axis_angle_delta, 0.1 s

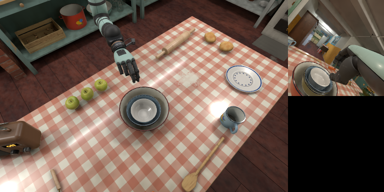R 495 -150 181, 63 -20 -75, 72 -23 66, 32, tips 15 24 124, 23 71 125, 5 70 125, -11 40 66, -27 38 59. Base. Camera 841 -397 717, -40 35 -85, 66 75 0

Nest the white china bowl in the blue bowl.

position: -2.3 0.8 2.4; rotation: -0.31 -0.95 0.00 5.5; gripper: 3.9; thumb: 0.0 -0.5 0.0; index: 0.0 0.4 0.0; middle: 0.0 0.4 0.0; ring: 0.0 0.0 0.0; little: 0.0 0.0 0.0
